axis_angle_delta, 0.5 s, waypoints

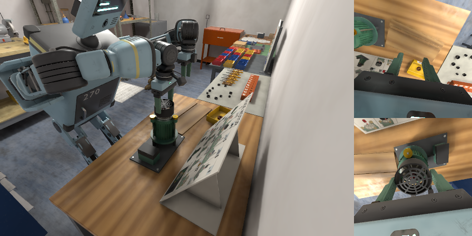R 503 -5 211, -1 1 -100, 0 -100 -1, 82. L 481 237 251, 0 -1 -100, 0 100 -1, 48. Base. Camera 821 -518 579, -37 73 -58, 88 47 4

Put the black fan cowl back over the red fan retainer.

right position: 0.0 0.0 -2.7; rotation: 0.89 -0.43 -0.15 0.1; gripper: 7.2
base: 0.0 0.0 0.0
